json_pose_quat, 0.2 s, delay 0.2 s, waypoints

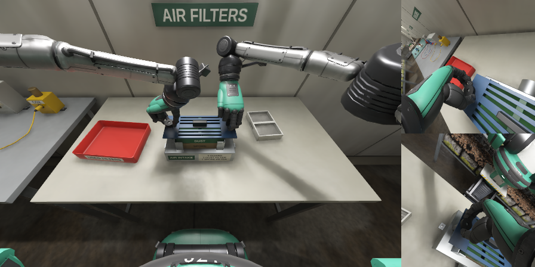R 478 -108 943, 0 0 -100, -100 -7 0, 24, tips 15 26 124, 24 65 125, 6 65 125, -10 43 56, -22 42 51. L 480 106 944, 2 0 -100, -52 -85 -1, 22, tips 16 -28 124, 24 -65 125, 7 -67 125, -10 -43 56, -22 -41 51. Base. Head 0 41. Camera 146 -1 1275, 65 0 -76, 0 -100 0
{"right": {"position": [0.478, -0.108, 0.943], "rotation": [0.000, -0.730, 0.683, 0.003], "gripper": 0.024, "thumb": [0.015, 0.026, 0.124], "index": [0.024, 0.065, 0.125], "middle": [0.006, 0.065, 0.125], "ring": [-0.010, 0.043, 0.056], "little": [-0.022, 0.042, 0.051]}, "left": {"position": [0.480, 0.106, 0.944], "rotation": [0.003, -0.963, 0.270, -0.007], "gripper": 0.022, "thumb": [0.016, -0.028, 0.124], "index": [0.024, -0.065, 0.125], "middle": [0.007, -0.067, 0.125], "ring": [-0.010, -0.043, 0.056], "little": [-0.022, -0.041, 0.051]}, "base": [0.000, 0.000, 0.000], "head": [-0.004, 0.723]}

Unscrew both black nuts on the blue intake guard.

{"right": {"position": [0.477, -0.107, 0.942], "rotation": [-0.001, -0.728, 0.685, 0.000], "gripper": 0.023, "middle": [0.005, 0.066, 0.125], "ring": [-0.010, 0.043, 0.057]}, "left": {"position": [0.479, 0.109, 0.943], "rotation": [0.007, -0.962, 0.273, -0.003], "index": [0.024, -0.066, 0.125], "middle": [0.007, -0.068, 0.125], "little": [-0.021, -0.041, 0.052]}}
